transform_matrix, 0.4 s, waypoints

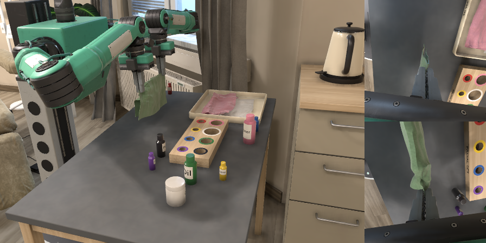R 426 -153 992, 6 0 -100, 100 -2 6, 3. L 429 54 993, 5 -1 -100, 100 -3 5, 2. Base. Camera 916 -1163 1355, -29 87 -41, 95 30 -4
right matrix: 0.024 0.998 0.060 0.426 1.000 -0.024 -0.001 -0.153 0.001 0.060 -0.998 0.992; gripper: 0.003
left matrix: 0.032 0.998 0.047 0.429 0.999 -0.031 -0.006 0.054 -0.004 0.047 -0.999 0.993; gripper: 0.002
base: 0.000 0.000 0.000

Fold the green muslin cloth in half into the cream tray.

right matrix: 0.025 1.000 0.004 0.440 1.000 -0.025 0.002 -0.092 0.002 0.004 -1.000 0.994; gripper: 0.005
left matrix: 0.029 1.000 -0.003 0.442 1.000 -0.029 -0.002 0.116 -0.002 -0.003 -1.000 0.996; gripper: 0.003
